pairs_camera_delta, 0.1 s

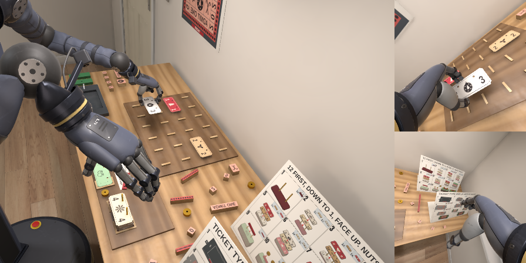R -133 79 538, -10 77 64, 98 19 -8, 96, tips 15 -12 123, 21 106 124, 4 106 125, -13 107 122, -28 104 102. L -198 -126 1312, -6 76 65, -91 23 -35, 47, tips 15 -13 124, 24 -76 125, 6 -76 125, -10 -43 56, -22 -41 51. Base. Camera 882, 10 -77 -64

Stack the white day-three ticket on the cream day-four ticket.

R: position x=+0 y=+0 z=+0 thumb thumb_x=+0 thumb_y=+0 thumb_z=+0 | L: position x=-3 y=+33 z=-40 rotation rx=-0.2 ry=+0.0 rz=+0.1 grip=-15 thumb thumb_x=+1 thumb_y=-13 thumb_z=-1 index index_x=+0 index_y=+6 index_z=-1 middle middle_x=+0 middle_y=+5 middle_z=-1 ring ring_x=+0 ring_y=+1 ring_z=+0 little little_x=+0 little_y=+0 little_z=+0 | base forward=+0 left=+0 turn_left=+0.0
